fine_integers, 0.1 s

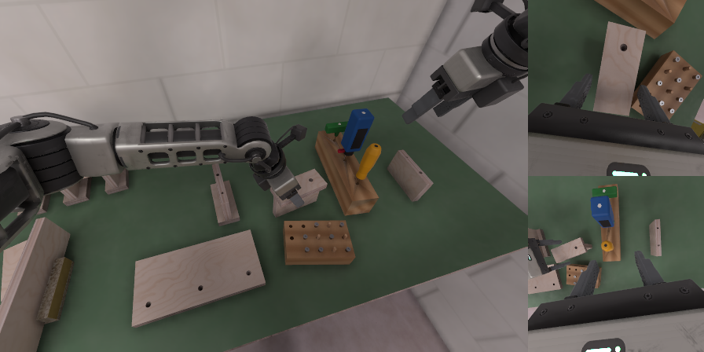R 462 -286 303, 36 13 -92, 32 -95 0, 60. L 444 -60 98, 19 -39 -90, -90 -43 0, 76. Base. Head 0 50. Camera 117 0 536, 64 1 -77, 1 -100 0
46214,-28612,30312,-29768,-4876,-5945,6007,44425,-5962,9789,24085,-15195,5531,7568,0,0,0,78,8722

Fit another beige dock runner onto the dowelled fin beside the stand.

48776,-27284,29022,-30239,-4399,-4617,7017,44441,-5944,9772,24083,-15186,5528,7989,-7,3,-2,97,8720
